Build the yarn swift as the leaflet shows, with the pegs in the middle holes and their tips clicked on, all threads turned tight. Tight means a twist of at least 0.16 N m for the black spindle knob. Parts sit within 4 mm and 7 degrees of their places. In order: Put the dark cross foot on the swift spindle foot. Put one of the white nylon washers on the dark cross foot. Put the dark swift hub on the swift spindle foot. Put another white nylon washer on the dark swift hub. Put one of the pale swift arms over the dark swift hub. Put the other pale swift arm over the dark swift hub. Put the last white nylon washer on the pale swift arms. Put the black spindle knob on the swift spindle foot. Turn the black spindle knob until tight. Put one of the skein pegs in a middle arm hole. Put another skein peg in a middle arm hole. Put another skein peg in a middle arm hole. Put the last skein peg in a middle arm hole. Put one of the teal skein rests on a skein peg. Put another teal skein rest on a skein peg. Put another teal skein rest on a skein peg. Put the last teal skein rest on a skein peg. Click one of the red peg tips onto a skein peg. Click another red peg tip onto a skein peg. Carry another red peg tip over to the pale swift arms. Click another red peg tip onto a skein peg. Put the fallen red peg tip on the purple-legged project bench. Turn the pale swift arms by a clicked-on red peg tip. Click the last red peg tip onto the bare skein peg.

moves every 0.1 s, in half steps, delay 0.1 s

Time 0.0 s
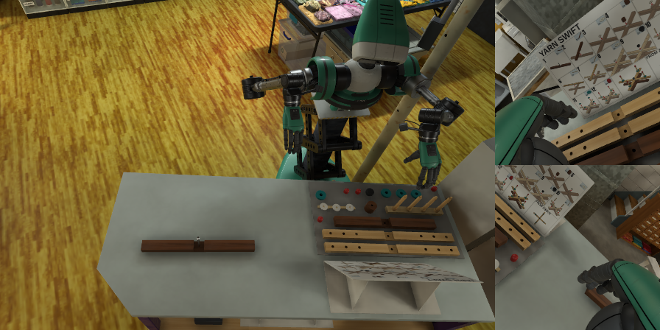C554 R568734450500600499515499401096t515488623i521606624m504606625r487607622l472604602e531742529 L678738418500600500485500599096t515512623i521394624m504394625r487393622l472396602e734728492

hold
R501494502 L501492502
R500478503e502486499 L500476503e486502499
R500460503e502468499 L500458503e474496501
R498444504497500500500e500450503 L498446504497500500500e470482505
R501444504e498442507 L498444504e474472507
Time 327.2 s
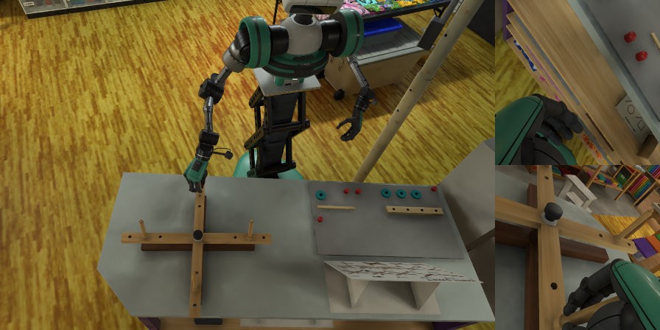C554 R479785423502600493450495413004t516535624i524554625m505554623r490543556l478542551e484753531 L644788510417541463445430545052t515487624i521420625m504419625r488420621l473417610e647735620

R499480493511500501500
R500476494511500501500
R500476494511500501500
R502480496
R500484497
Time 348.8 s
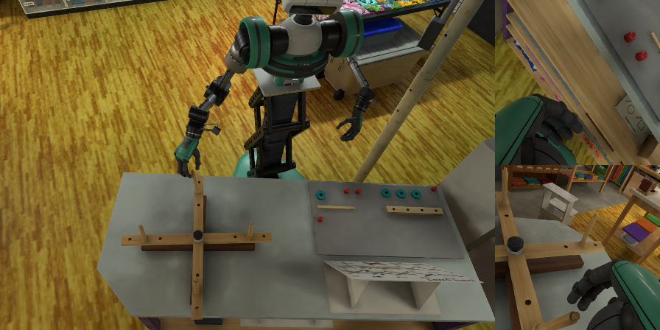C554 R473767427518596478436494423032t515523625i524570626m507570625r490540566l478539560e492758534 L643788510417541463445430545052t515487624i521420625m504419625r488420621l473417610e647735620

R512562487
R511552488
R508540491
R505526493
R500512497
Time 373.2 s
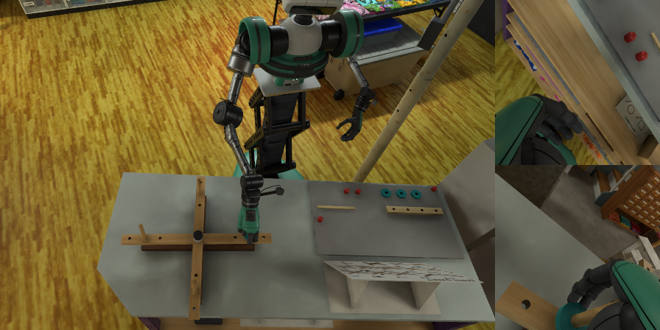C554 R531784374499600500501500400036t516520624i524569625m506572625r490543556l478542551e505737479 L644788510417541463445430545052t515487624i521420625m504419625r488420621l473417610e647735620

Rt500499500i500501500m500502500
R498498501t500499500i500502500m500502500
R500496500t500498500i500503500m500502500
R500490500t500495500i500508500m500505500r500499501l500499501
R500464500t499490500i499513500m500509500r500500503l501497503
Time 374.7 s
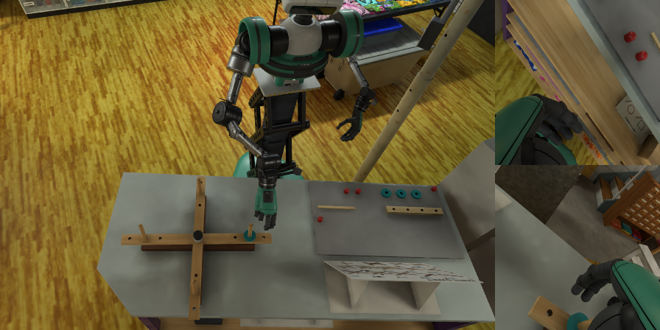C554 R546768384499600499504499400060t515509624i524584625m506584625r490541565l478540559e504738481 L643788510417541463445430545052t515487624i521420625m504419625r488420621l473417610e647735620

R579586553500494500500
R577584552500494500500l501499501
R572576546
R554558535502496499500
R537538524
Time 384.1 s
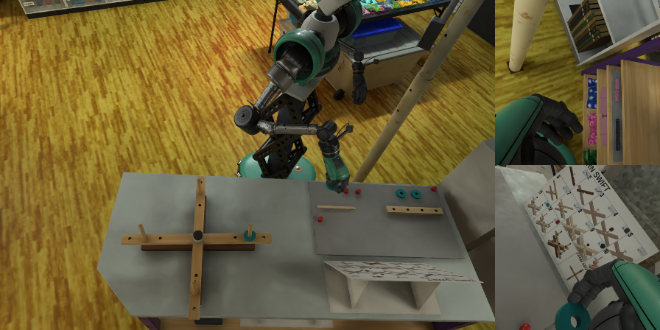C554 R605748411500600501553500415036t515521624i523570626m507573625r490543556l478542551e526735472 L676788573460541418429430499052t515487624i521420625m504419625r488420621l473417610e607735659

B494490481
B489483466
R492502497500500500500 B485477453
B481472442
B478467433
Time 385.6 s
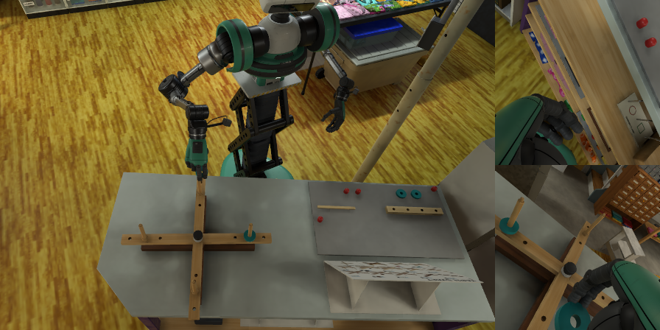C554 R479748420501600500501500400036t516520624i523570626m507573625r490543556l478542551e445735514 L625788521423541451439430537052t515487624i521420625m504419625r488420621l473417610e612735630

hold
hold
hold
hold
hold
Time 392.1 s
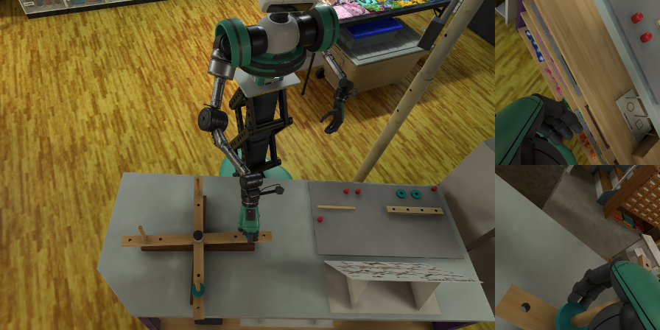C554 R531783375501600501500501400036t515520624i524569625m506572625r490543556l478542551e490740474 L625788521423541451439430537052t515487624i521420625m504419625r488420621l473417610e613735630

R500498500t500509498i500497499m500494498
Rt500503500i500499500m500498500
Rt500499500i500501500m500501500
R500498500t500499500i500502500
R500496500t500499500i500502500m500502500
R500488500t500498500i500503500m500502500
R500462500t500495500i500507500m500506500r500499501l500499501
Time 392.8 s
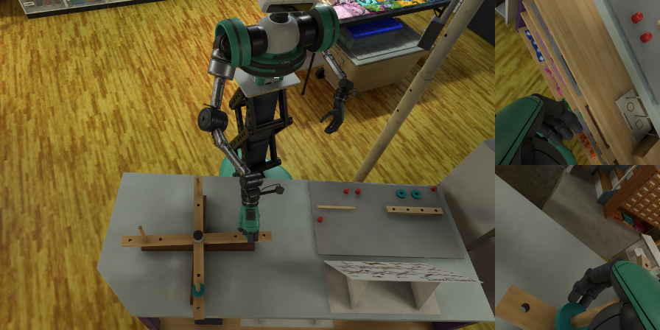C554 R531782375501600501500501400041t515518625i524572625m506575626r490543556l478542551e490740474 L625788521423541451439430537052t515487624i521420625m504419625r488420621l473417610e613735630

R500430500t500490500i500512500m500510500r500500503l500500503
R500396500t500492500r500499504l500499504
R504382502t500495500r500497505l501497504
R520406514500498500500t500499500r500498506l501498505
R539454529501494502500i500501500
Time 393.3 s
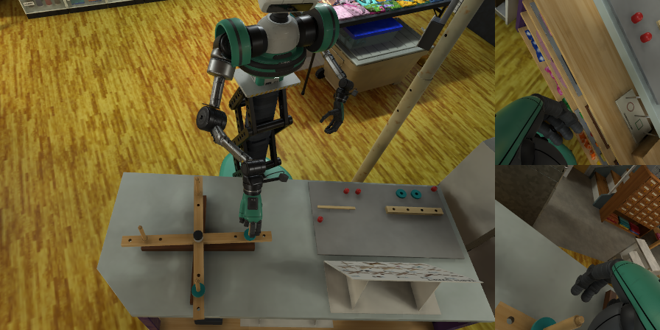C554 R532761375502600501500501400060t515509625i524583625m506584626r490540561l478539556e489736471 L625788521423541451439430537052t515487624i521420625m504419625r488420621l473417610e613735630

R561518545501492502500r500501503e506518513
R572566551498492501500r500500502l500500502
R565596550498492501500
R551600540500494500500
R528584523l501500500
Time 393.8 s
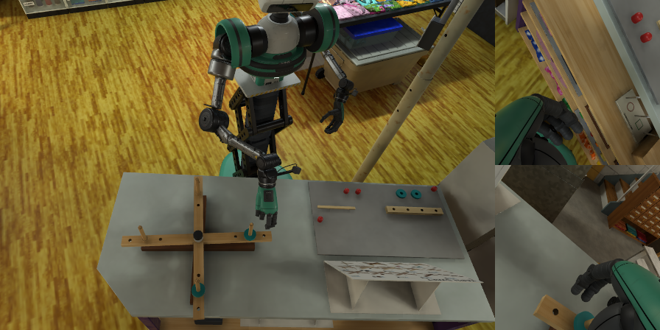C554 R546771386500600500507500400060t515509625i524584625m506584626r490540566l478539560e491741475 L625788521423541451439430537052t515487624i521420625m504419625r488420621l473417610e613735630

R514560509500498500500
R501530502
hold
hold
hold
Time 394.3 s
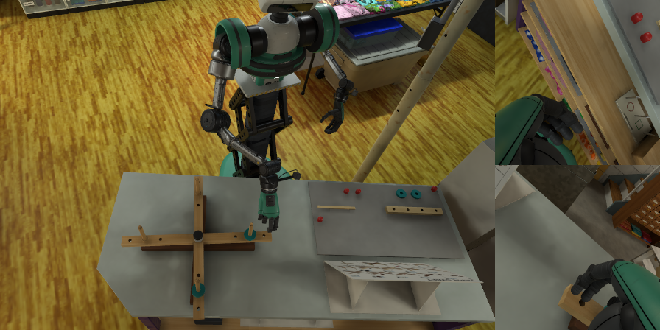C554 R549782389500600500508500400060t515509625i524584625m506584626r490540566l479539560e492745478 L625788521423541451439430537052t515487624i521420625m504419625r488420621l473417610e613735630

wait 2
B502503506
B505508517
B509515531
R507500499 B513521544
B516526555
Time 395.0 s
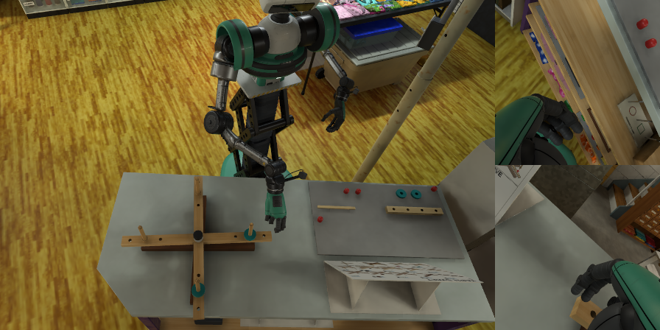C554 R559782388501600500512500401060t515509625i524584625m506584626r490540566l479539560e499745475 L629788523425541448437430534052t515487624i521420625m504419625r488420621l473417610e613735632

B518530564
B519534571
B521537577
B522539581
B522540582
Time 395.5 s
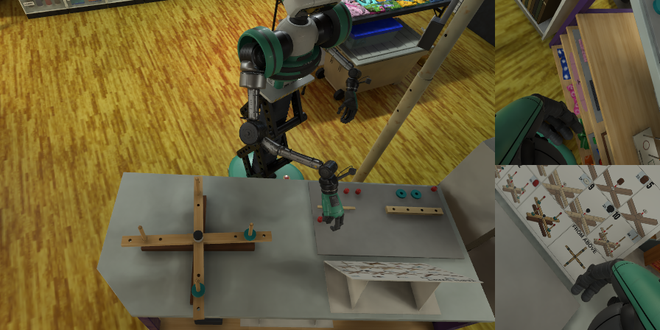C554 R622782395500600500537500407060t515509625i524584625m506584626r490540566l479539560e546745463 L655788544441541431431430517052t515487624i521420625m504419625r488420621l473417610e610735646

B522539581
B521537577
B520534572
B518531565
B516526555
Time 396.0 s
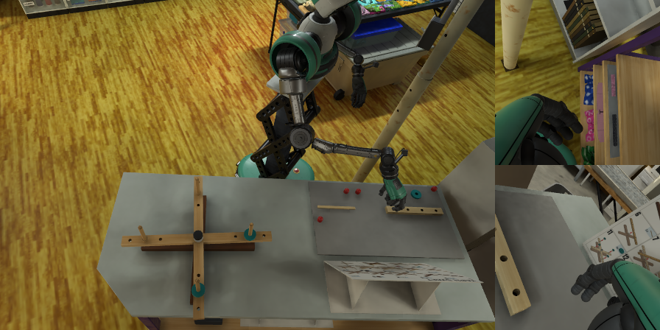C554 R679782417500600500559500419060t515509625i524584625m506584626r490540566l479539560e584745464 L674788570460541418429429500052t515487624i521420625m504419625r488420621l473417610e606735656

B512521544
B509515532
B506509519
hold
hold
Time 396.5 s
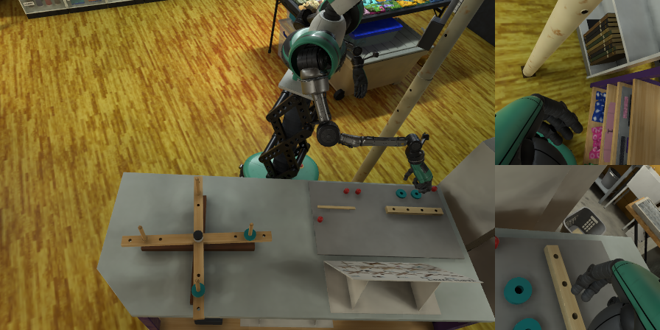C554 R710782437500600500570500429060t515509625i524584625m506584626r490540566l479539560e608745468 L682788587472541413430429489052t515487624i521420625m504419625r488420621l473417610e602735662

hold
hold
hold
hold
R501530510
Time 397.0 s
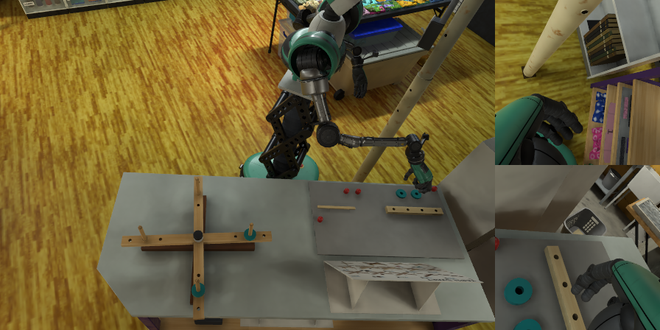C554 R709782436500600500570500429060t515509625i524584625m506584626r490540566l479539560e608745468 L682788586472541413430430489052t515487624i521420625m504419625r488420621l473417610e602735662

R499564517500498500500
R499598523
R500604521
R500588516
R501560507
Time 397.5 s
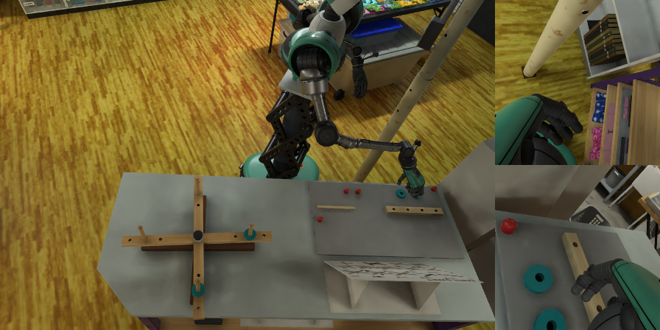C554 R709799440500600500571500430060t515509625i524584625m506585626r490540566l479539560e607748473 L682788586472541413430430489052t515487624i521420625m504419625r488420621l473417610e602735662

R500530500
hold
hold
hold
hold
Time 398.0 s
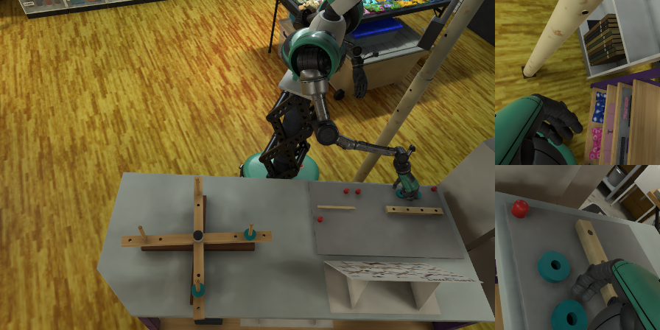C554 R709807441500600500571500430060t515509625i524584625m506585626r490540566l479539560e608749475 L682788586472541413430430489052t515487624i521420625m504419625r488420621l473417610e602735662

hold
R500502500
R500506500
R500508500
R500508500
R500510500m501500500
R500500500
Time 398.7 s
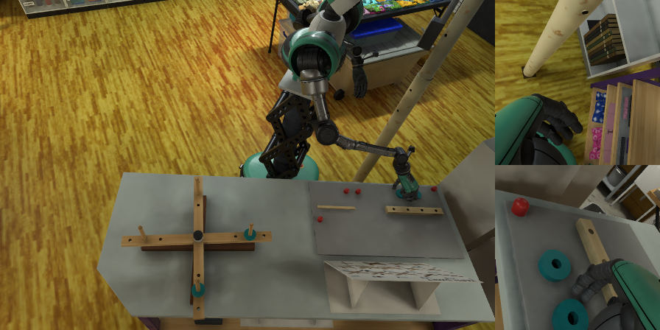C554 R709808441500600500571500429060t515509625i524584625m506584625r490540566l479539560e608749475 L682788586472541413430430489052t515487624i521420625m504419625r488420621l473417610e602735662

hold
hold
R500500500
hold
Rm500501500
Rt500503500i500496500m500497500
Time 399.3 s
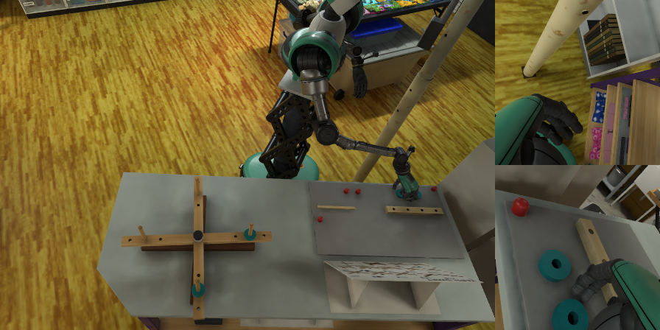C554 R709808441500600500571500429060t515509625i524584625m507584625r490540566l479539560e608750475 L682788586472541413430430489052t515487624i521420625m504419625r488420621l473417610e602735662

R500498500500498500500t500504500i500495500m500495500
Rt500504500i500495500
Rt500504500i500495500m500495500
R500502500t500504500i500495500m500495500
Rt500504500i500495500m500495500
Rt500504500i500495500m500495500
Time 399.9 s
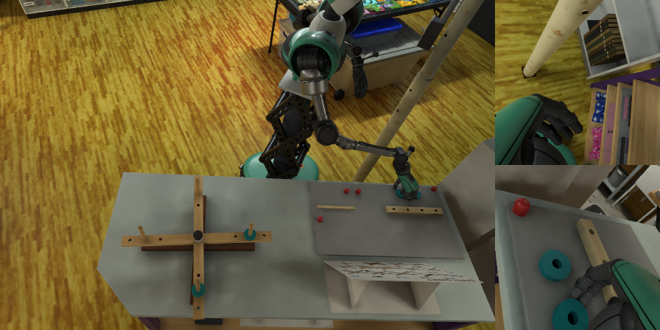C554 R709808441500600500572500430047t515515625i524576625m507577625r490540566l479539560e608749475 L682788586472541413430430489052t515487624i521420625m504419625r488420621l473417610e602735662

Rt500504500i500495500m500495500
Rt500504500i500495500m500495500
Rt500500499i500501500m500495500
Rt500505499i499499499m500498499
Rt501512498i499496499m500496498r500500498l500500498
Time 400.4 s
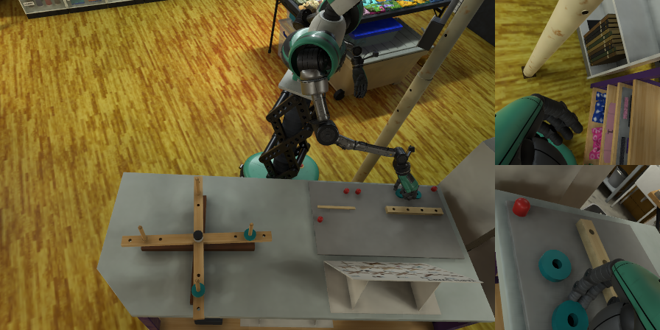C554 R709808441500600500572500430041t515516624i524572625m507572626r490540566l479539560e608749475 L682788586472541413430430489052t515487624i521420625m504419625r488420621l473417610e602735662

R500500500t501519497i499492499m499493498r500500497
R500496500m499492498l501500497
R500486500t501518497i499491499r500500497l501501497
R497460497i499490498m500491497r500500497
R486436493l500500498
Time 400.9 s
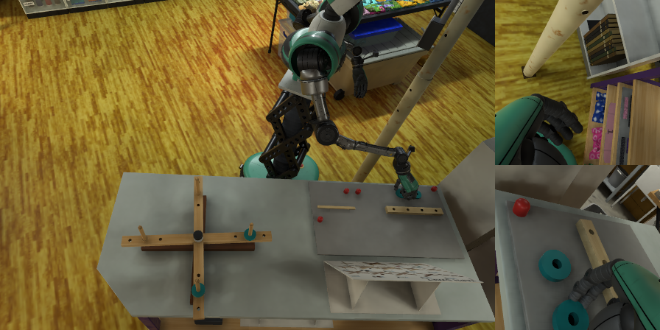C554 R709806441500600500572500430038t515519624i524572626m506572625r490540562l479539556e607749474 L682788586472541413430430489052t515487624i521420625m504419625r488420621l473417610e602735662

R456424477500502500500r500500497l500500498
R426426464
R407428452500502500500i499491498r500501497l500501498
R401432451500502500500
R400434452501504502500
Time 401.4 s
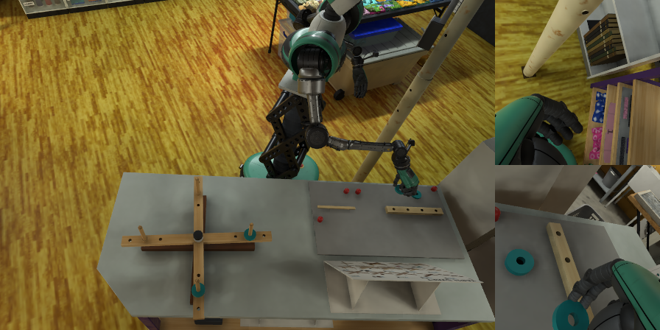C554 R696790434501600500571499429038t515519624i524571625m506572625r490540559l479540553e594748468 L682788586472541413430430489052t515487624i521420625m504419625r488420621l473417610e602735662

R399434458r500501498l500501498
R398434462501504502500
R396432466
R396430469501504502500r500502499
R397430474
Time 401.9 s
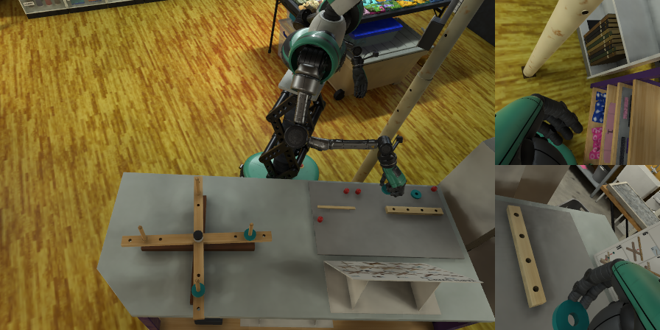C554 R668771423501600500568499427038t515519624i524571625m506572625r490541556l478541551e567740459 L682788586472541413430430489052t515487624i521420625m504419625r488420621l473417610e602735662

R395430478501504502500
R395430481
R399432482500504503500
R406438484500504503500
R428452488
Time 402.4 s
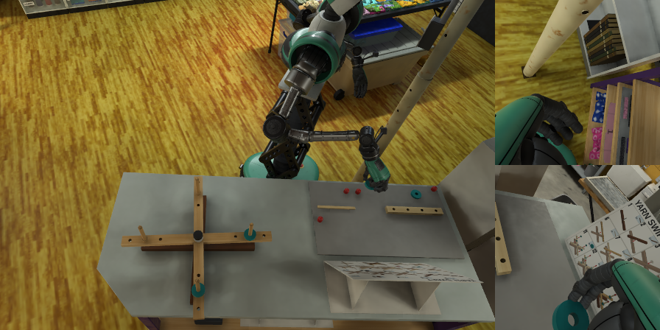C554 R642754417500600499566499425038t515519624i524571625m506572625r490543556l478541551e550735464 L682788586472541413430430489052t515487624i521420625m504419625r488420621l473417610e602735662

R451468493
R478484496
R492496497
hold
hold
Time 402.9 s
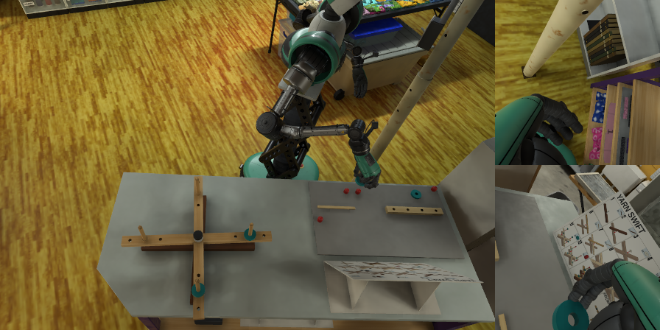C554 R634748416500600500566500425038t515519624i524571625m506572625r490543556l478541551e547736466 L682788586472541413430430489052t515487624i521420625m504419625r488420621l473417610e602735662

B500500499
B498497493
B494491482
B490485468
B486480456
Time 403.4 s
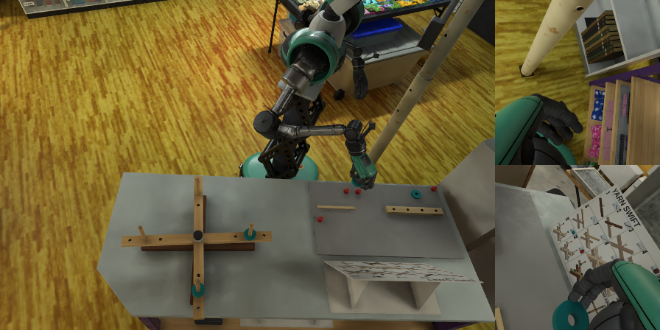C554 R627748414499600499563500422038t515519624i524571625m506572625r490543556l478541551e544735466 L681789583469541414430429492052t515487624i521420625m504419625r488420621l473417610e602735661

B482476445
B479471435
B477468428
B475466423
B473466419
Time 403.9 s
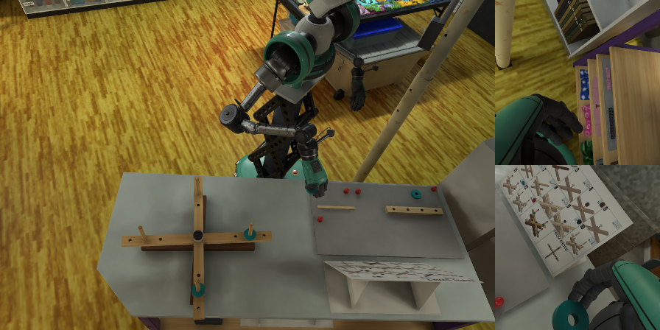C554 R572748404499600500542500409038t515519624i524571625m506572625r490543556l478541551e503735476 L666788555449541424430430509052t515487624i521420625m504419625r488420621l473417610e609735650

B473465418
B474465419
B475466423
B476469428
B479472436
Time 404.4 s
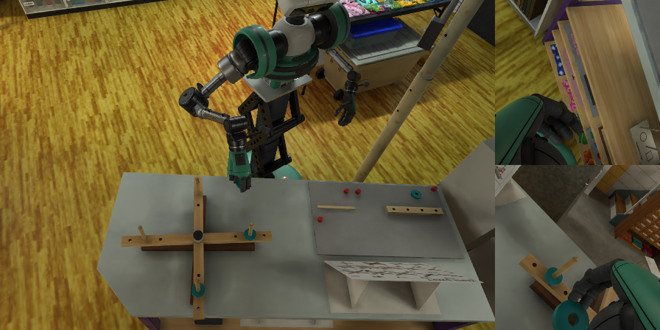C554 R509748411500600500515500401038t515519624i524571625m506572625r490543556l478541551e463736499 L641788530430541441435430528052t515487624i521420625m504419625r488420621l473417610e613735637

B483476445
B487480456
B490486468
B494492481
hold
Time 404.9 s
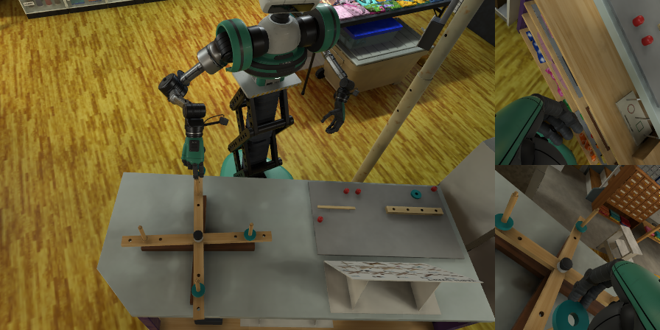C554 R478748421500600500501500400038t515519624i524571625m506572625r490543556l478541551e446736515 L625788520423541452439430537052t515487624i521420625m504419625r488420621l473417610e614735630

hold
hold
hold
hold
hold
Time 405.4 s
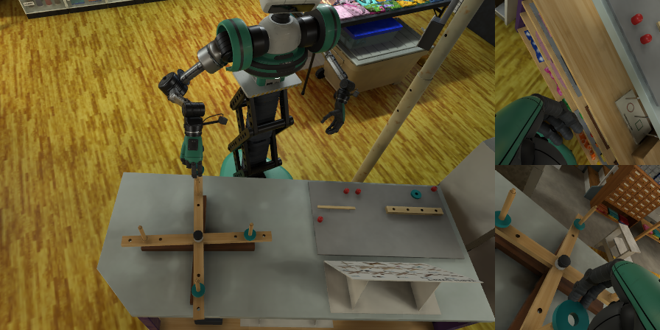C554 R479748421499600500501500400038t515519624i524571625m506572625r490543556l478541551e446736515 L626788520423541452440430537052t515487624i521420625m504419625r488420621l473417610e614735629

hold
hold
hold
R492500491500500497500
R484502485500502494500t500517496i499490497m500492498
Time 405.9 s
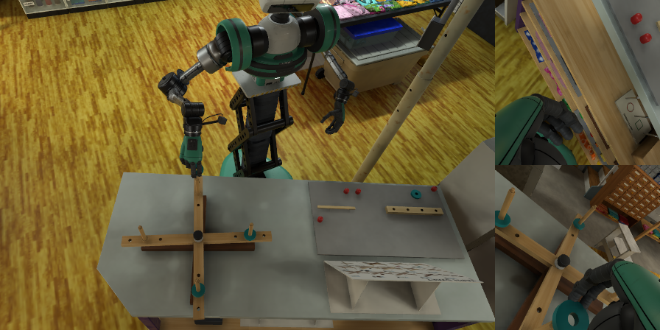C554 R478748421500600500501500400038t515519624i524571625m506572625r490543556l478541551e446736515 L626788520423541452440430537052t515487624i521420625m504419625r488420621l473417610e614735629

R487502488
R495502494500500497500
R500500500
Rt503518496i498491498
R501500502498500501500
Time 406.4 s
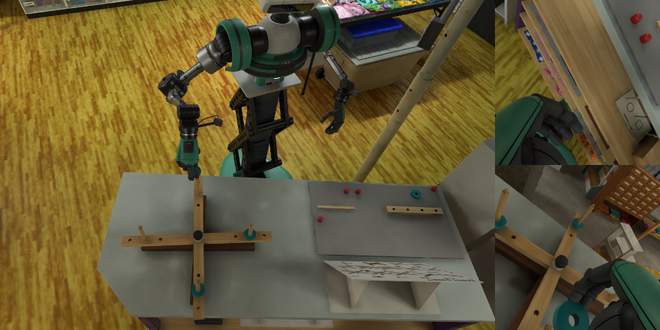C554 R476748419503600500501500400038t513519624i524570625m506572625r490543556l478541551e446736515 L626788520423541452439430537052t515487624i521420625m504419625r488420621l473417610e614735629

R503510503494500500500
R504520505489500499500
R507530508484500500500
R505536509480500502500
R505538509484500500500
